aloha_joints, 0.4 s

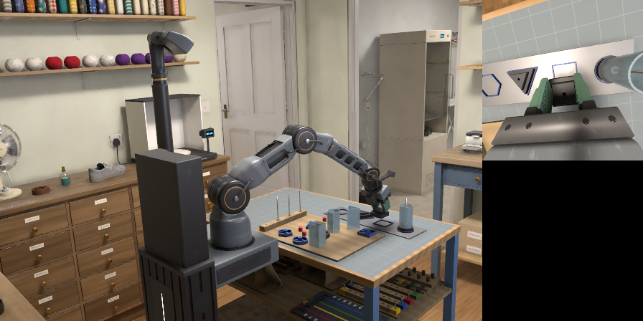R joints 17 55 70 17 27 152, 704 -168 85, 50 -1 -87, -3 -100 -1, 38. Torso joints 555. Base. Camera -852 -1131 695, 64 74 -22, 75 -66 -6
[0.293, 0.959, 1.217, 0.297, 0.477, 2.651, 0.41, 0.555, 0.000, 0.000, 0.000]

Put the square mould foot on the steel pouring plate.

[0.294, 1.017, 1.197, 0.315, 0.441, 2.635, 0.30, 0.555, 0.000, 0.000, 0.001]
